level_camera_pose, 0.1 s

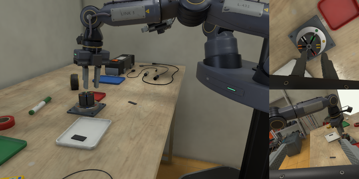R 96 38 997, -30 7 -95, -90 30 31, 110. L -150 224 687, -8 100 -3, 82 8 56, 28. Camera 319, 0 33 94, 100 -1 0
R524509499470507405410530531110 L463556422492600497582508556028

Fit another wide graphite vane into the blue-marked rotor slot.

R524509499470507405410529531110 L463554419489599498590511542029
